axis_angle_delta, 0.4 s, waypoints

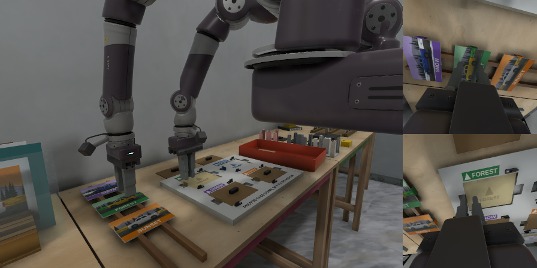R 421 86 48, -1 -1 -100, 0 -100 1, 14. L 465 262 47, -1 -1 -100, -100 0 1, 34. Base. Camera -60 475 300, 71 -67 -20, -69 -72 -3

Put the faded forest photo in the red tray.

right position: 0.0 0.8 -0.3; rotation: 0.99 -0.10 0.04 0.8
left position: 0.0 -0.1 0.0
base: 0.0 0.0 0.0
